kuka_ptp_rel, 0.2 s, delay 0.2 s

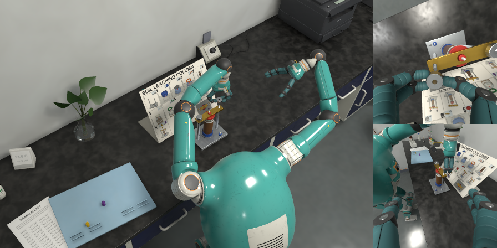R joints 47 85 25 83 137 -108 38, 417 -379 1145, 9 83 -55, 100 -8 4, 126, tips 0 -75 146, 12 74 147, -12 74 147. L joints 138 15 -79 50 -71 99 150, 510 -133 1037, 1 1 -100, 11 99 1, 20, tips 0 20 129, 12 -17 130, -12 -16 131. Torso joints 397. Base. Camera -676 599 2467, 59 -28 -76, -40 -92 2

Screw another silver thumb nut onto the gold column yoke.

L: PTP_REL {A1 -0.23, A2 0.60, A3 0.04, A4 1.98, A5 0.07, A6 -0.46, A7 1.27}
L: GRIP(5.6)
